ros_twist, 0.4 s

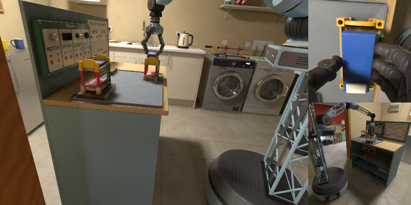R 833 40 1005, 0 -1 -100, -92 -40 0, 53, tips 0 -43 176, 30 34 178, 0 34 178, -30 34 178. Base. Camera 317 1088 1139, 38 -83 -40, -89 -44 8

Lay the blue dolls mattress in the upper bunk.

twist: {linear: {x: -0.004, y: -0.004, z: -0.032}, angular: {x: -0.01, y: 0.05, z: 0.00}}
gripper: {position: 0.038}
thumb: {thumb_x: 0.000, thumb_y: 0.000, thumb_z: 0.000}
index: {index_x: 0.000, index_y: 0.000, index_z: 0.000}
middle: {middle_x: 0.000, middle_y: 0.000, middle_z: 0.000}
ring: {ring_x: 0.000, ring_y: 0.000, ring_z: 0.000}
cmd_vel: {linear: {x: 0.000, y: 0.000}, angular: {z: 0.000}}
